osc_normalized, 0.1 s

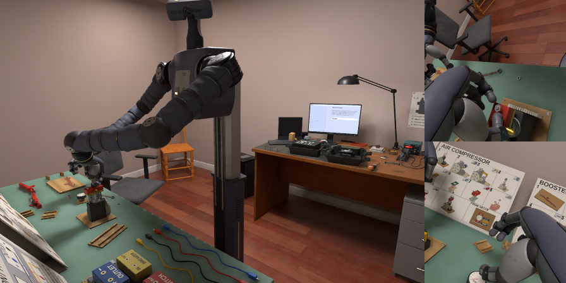R 499 -281 982, 29 51 -81, 83 29 47, 46, tips 15 16 124, 24 77 126, 7 77 126, -10 40 66, -21 39 60. L 471 -66 990, 1 1 -100, 52 86 1, 9, tips 17 -28 107, 18 -60 108, 6 -44 65, -9 -41 58, -22 -41 53. Base. Camera 637 978 1383, -54 -81 -23, -83 56 -2

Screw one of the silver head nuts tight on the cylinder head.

[0.000, 0.000, 0.000, 0.000, 0.000, 0.000, 0.04, 0.000, 0.000, 0.000, 0.000, 0.000, 0.000, 0.000, 0.000, 0.000, 0.000, 0.000, 0.000, 0.000, 0.000, 0.000, -0.002, 0.007, 0.001, -0.005, -0.001, 0.287, 0.80, -0.001, -0.006, -0.001, 0.002, -0.018, 0.001, 0.000, 0.000, 0.006, 0.000, 0.007, 0.006, 0.000, 0.000, 0.000, 0.000, 0.000, 0.000]
